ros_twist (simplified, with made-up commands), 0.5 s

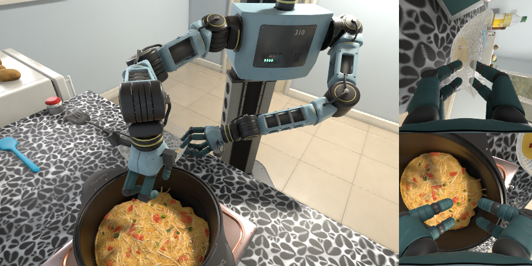R 532 -454 198, 1 0 -100, -87 49 0, 35, tips 19 -26 111, 19 26 110, -19 26 110, -19 -26 110. L 267 -350 74, -16 -90 -40, -7 -40 91, 12, tips 19 15 131, 19 -13 130, -19 -13 130, -19 15 131. Camera 881 -424 635, -76 15 -63, 15 99 4

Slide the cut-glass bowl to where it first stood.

right_twist: {linear: {x: -0.217, y: -0.006, z: 0.038}, angular: {x: -0.02, y: 0.00, z: -0.54}}
right_gripper: {position: 0.036}
right_thumb: {thumb_x: 0.000, thumb_y: 0.000, thumb_z: 0.000}
right_index: {index_x: 0.000, index_y: 0.000, index_z: 0.000}
right_middle: {middle_x: 0.000, middle_y: 0.000, middle_z: 0.000}
right_ring: {ring_x: 0.000, ring_y: 0.000, ring_z: 0.000}
left_twist: {linear: {x: 0.002, y: 0.014, z: 0.010}, angular: {x: 0.00, y: 0.00, z: 0.00}}
left_gripper: {position: 0.060}
left_thumb: {thumb_x: 0.000, thumb_y: 0.045, thumb_z: 0.001}
left_index: {index_x: 0.000, index_y: -0.043, index_z: 0.000}
left_middle: {middle_x: 0.000, middle_y: -0.043, middle_z: 0.000}
left_ring: {ring_x: 0.000, ring_y: 0.045, ring_z: 0.000}
